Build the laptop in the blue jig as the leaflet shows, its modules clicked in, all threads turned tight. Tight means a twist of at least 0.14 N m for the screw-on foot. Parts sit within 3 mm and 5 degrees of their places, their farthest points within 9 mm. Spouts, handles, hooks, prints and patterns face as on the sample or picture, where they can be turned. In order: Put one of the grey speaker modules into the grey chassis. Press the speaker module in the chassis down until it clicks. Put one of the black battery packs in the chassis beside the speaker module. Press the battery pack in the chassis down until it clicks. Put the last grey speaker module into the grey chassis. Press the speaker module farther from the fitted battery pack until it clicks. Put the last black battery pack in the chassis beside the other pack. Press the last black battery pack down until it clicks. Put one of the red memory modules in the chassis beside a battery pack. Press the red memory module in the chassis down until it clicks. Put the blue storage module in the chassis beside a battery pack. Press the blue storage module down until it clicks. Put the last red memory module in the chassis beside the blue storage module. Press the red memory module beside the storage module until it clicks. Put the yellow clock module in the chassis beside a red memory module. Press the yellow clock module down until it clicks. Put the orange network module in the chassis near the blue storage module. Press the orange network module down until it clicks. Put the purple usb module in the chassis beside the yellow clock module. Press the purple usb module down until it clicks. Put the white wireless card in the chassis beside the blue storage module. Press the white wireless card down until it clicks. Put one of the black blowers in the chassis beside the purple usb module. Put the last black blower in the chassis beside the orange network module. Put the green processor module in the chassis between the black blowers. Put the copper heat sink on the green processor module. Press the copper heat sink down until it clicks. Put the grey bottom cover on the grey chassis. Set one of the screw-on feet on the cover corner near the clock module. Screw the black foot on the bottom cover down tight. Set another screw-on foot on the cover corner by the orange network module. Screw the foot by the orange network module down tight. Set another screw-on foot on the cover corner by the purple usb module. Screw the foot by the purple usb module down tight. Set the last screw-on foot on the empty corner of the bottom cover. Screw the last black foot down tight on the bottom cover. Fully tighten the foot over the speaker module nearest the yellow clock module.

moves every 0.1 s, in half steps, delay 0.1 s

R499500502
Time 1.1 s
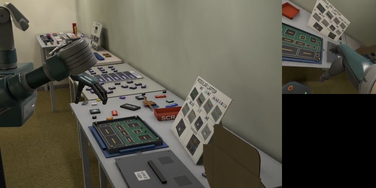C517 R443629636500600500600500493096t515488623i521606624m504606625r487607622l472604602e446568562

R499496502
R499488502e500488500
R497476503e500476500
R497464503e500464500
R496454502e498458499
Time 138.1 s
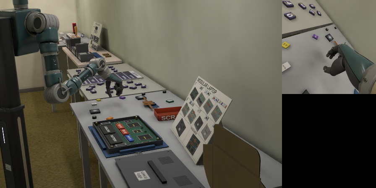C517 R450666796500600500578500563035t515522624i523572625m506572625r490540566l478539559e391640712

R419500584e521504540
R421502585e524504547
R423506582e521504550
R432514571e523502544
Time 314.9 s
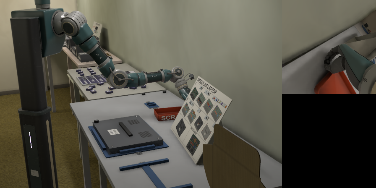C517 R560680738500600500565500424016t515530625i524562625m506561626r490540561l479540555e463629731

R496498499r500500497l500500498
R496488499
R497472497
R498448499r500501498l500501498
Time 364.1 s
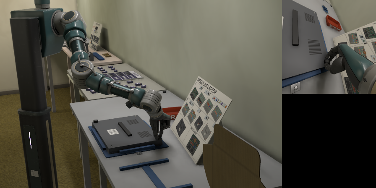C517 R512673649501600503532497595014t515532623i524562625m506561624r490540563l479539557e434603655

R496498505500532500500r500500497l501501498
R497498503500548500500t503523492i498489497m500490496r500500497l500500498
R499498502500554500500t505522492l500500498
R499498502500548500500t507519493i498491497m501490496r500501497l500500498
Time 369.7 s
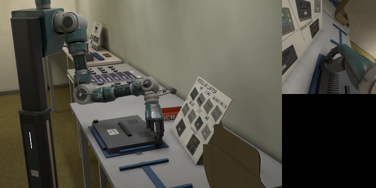C517 R513672650502600497513496401011t517536623i523557624m507566626r490543556l478542551e427638699

hold
Ri500499500m499482493
Rt500513496i500499500m499481492
hold
Rt500509497m499488495
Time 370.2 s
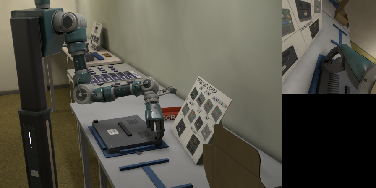C517 R514672650503600497513496401011t516534623i523557624m506565626r490543556l478542551e427638699

R493498502t500503499i500501500m500497499
R493496502t500500499m500501500
R493494502t500499500i500502500m500502500
Rt500498500i500502500m500502500
R496494502t500498500i500503500m500502499
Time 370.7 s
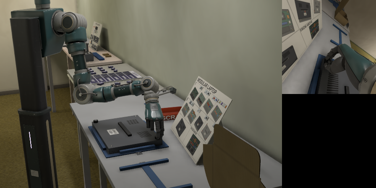C517 R513671650503600497513496401016t517533623i523559624m506568626r490543556l478542551e427638699

R499494502t499494500i500507500m500504499r500499502l500499501
Rt499494501i500509501m500502500r500498504l500498504
Rt499494501r500497505l501497504
Rm500499500r500498506l501498505
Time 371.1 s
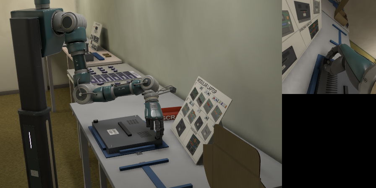C517 R513670650502600497513496401027t516527624i523568625m507571626r490541559l478540554e428638699

Rr500500504l500500503
Rt500498500i501500500r500500504l500500503
R496502502502500501500
R489508501506500502500r500500502l501500502
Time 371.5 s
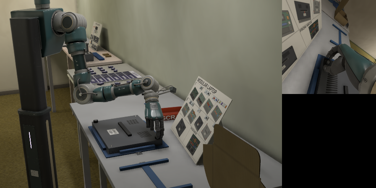C517 R513671650502600497513497401030t515525624i524569625m506570625r490540564l478539558e428638699

R490508500507474503500r500500502
R493504499503432503500
R495498496500402500500l500500501
R495496496501390498500e413460407
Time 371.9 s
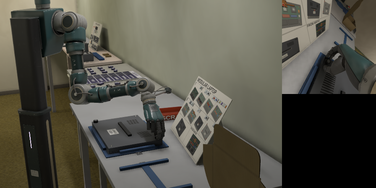C517 R512672650500600500549500413030t515524624i524569625m506570625r490540566l479539559e418636692

R498496496501390498500
R500496497501390498500
R500496500503392497500
R500494500503394497500
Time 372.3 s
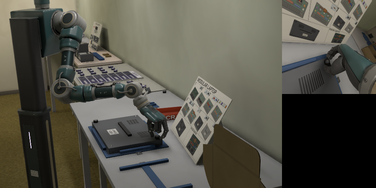C517 R512672650499600500596501471030t515524624i524569625m507570625r490540566l479539560e406623671

R500494500501400496500e514418416
R500494500500402497500
R502496501501402498500e557460461
R500498503501398498500
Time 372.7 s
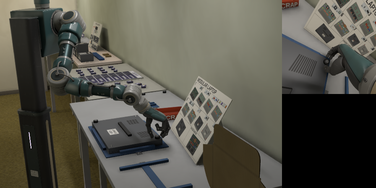C517 R511672649499600499592501538030t515524624i524569625m507570625r490540566l479539560e411609657

R503498505503392500500
R501498506501390498500
R501496506501398498500
R497500503500436500500
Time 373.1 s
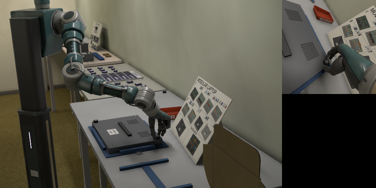C517 R512672650501600500543499590030t515524624i524569625m507570625r490540566l479539560e430604655

R499500502500474500500
R496502502
R497500503
hold
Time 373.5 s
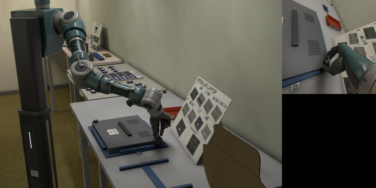C517 R512672650501600501533499595030t515524624i524569625m507570625r490540566l479539560e434603655

hold
hold
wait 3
R496500502501500498500t500504500i500496500m500495500
R496500502504500498500
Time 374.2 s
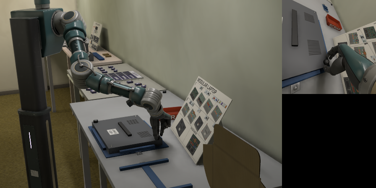C517 R512672650500600500533499594030t515524624i524569625m507570625r490540566l479539560e434603655

R496502502t500504500m500495500
Rt500504500i500496500m500495500
hold
R497500503t500504500i500497500
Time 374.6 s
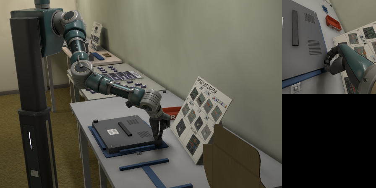C517 R511673650501600502533497594019t516529624i524563625m507563626r490540566l479539560e434604655

Rt500507498i499498499m500496498r500500499
Rt502522492i498491497m499489495r500500497l500500498
Rt504534485i497484494m499483491l501500497
Rt503530487i498485495m499485493r500500497
Rt503528488m499484493r500500497l501501497
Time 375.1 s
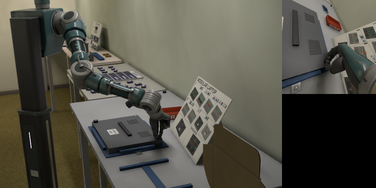C517 R511673649501600502533497594014t515532623i524562625m506562625r490540563l479539557e434604655

Rt503527489m499485493r500500497
Rt503524490i497488496m499486494r500500497l500500498
R499498504t502521492i498490497m500488495r500500497l500500498
Rt502519494i498491497m500490496l500500498
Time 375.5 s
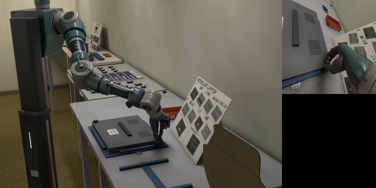C517 R511673649501600502533497594015t515532624i524562625m505561625r490540560l479540554e434604655

Rt502517494i499492497m500491496r500501497l500501498
R499498504t502515496i498493498m500492497l500501498
Rt501514496i499494498
Rr499501499l500501498
R499500504500512500500m500493497
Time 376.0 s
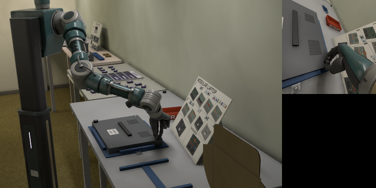C517 R511673650501600502533497594016t515531624i524562625m506561625r490541557l478541552e434604655

R499500504500532500500r499501499
R497500503500548500500
R497500503500554500500
R497500503500556500500t505515495m499492496r500501499
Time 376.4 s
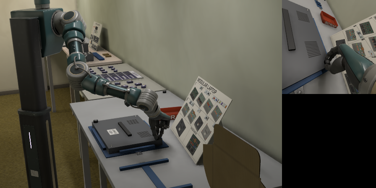C517 R511673650501600502553498585016t512531624i524561625m507562625r490542556l478542551e425607655

R499500502500556500500
R500498503498556499500t508515495m499490496
R500498503498556499500t509517495i498494498m500489496
R499498504501548498500t510519494i498492498m500489496
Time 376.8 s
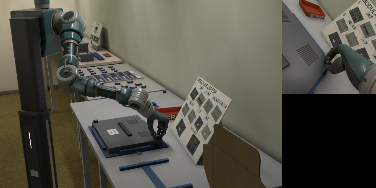C517 R511673650502600501581498558014t510532623i525561624m506561625r490543556l478542550e414609657

R497498503501534498500t511520493i497491497
R497498503500524500500t512519494
R496498505499520502500t513517494i498492497m499491496
R496498505500518500500t513516495m499492496
